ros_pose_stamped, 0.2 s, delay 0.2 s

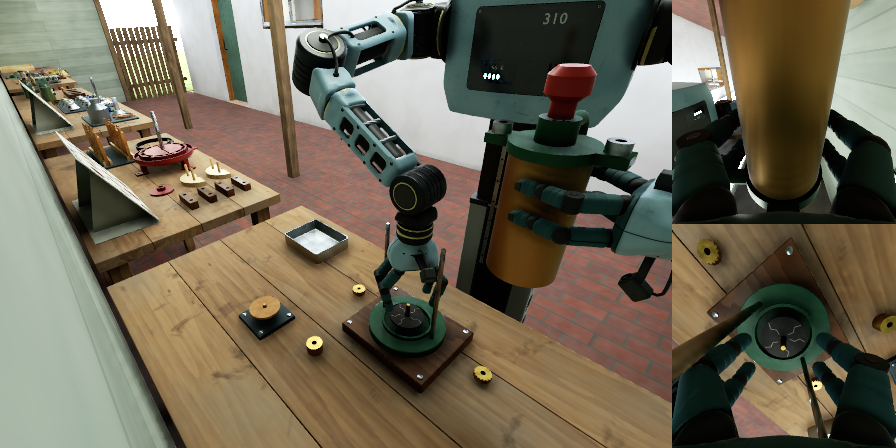R 407 -46 107, 0 0 -100, 71 -70 0, 66, tips 19 -41 131, 19 41 131, -19 41 131, -19 -42 131. L 434 125 382, -17 -99 0, 99 -17 0, 76, tips 19 46 131, 19 -46 131, -19 -46 131, -19 46 131. Base. Camera 871 176 566, -66 -56 -51, -63 78 -4
right_pose: {position: {x: 0.4069, y: -0.0464, z: 0.1070}, orientation: {x: 0.922, y: 0.386, z: 0.001, w: 0.001}}
right_gripper: {position: 0.0663}
right_thumb: {thumb_x: 0.0187, thumb_y: -0.0413, thumb_z: 0.1309}
right_index: {index_x: 0.0186, index_y: 0.0412, index_z: 0.1309}
right_middle: {middle_x: -0.0186, middle_y: 0.0412, middle_z: 0.1314}
right_ring: {ring_x: -0.0186, ring_y: -0.0415, ring_z: 0.1313}
left_pose: {position: {x: 0.4337, y: 0.1251, z: 0.3823}, orientation: {x: 0.542, y: 0.455, z: -0.540, w: 0.456}}
left_gripper: {position: 0.0760}
left_thumb: {thumb_x: 0.0191, thumb_y: 0.0458, thumb_z: 0.1308}
left_index: {index_x: 0.0186, index_y: -0.0464, index_z: 0.1313}
left_middle: {middle_x: -0.0186, middle_y: -0.0463, middle_z: 0.1312}
left_ring: {ring_x: -0.0186, ring_y: 0.0459, ring_z: 0.1312}
base: {forward: 0.0000, left: 0.0000, turn_left: 0.000}

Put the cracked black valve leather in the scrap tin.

right_pose: {position: {x: 0.4056, y: -0.0471, z: 0.0949}, orientation: {x: 0.922, y: 0.386, z: 0.002, w: 0.001}}
right_gripper: {position: 0.0666}
right_thumb: {thumb_x: 0.0187, thumb_y: -0.0420, thumb_z: 0.1310}
right_index: {index_x: 0.0186, index_y: 0.0414, index_z: 0.1309}
right_middle: {middle_x: -0.0186, middle_y: 0.0420, middle_z: 0.1308}
right_ring: {ring_x: -0.0186, ring_y: -0.0426, ring_z: 0.1307}
left_pose: {position: {x: 0.4324, y: 0.1246, z: 0.3871}, orientation: {x: 0.542, y: 0.456, z: -0.540, w: 0.455}}
left_gripper: {position: 0.0610}
left_thumb: {thumb_x: 0.0186, thumb_y: 0.0075, thumb_z: 0.1230}
left_index: {index_x: 0.0186, index_y: 0.0103, index_z: 0.1122}
left_middle: {middle_x: -0.0186, middle_y: 0.0107, middle_z: 0.1122}
left_ring: {ring_x: -0.0186, ring_y: -0.0114, ring_z: 0.1121}
base: {forward: 0.0001, left: 0.0001, turn_left: 0.000}
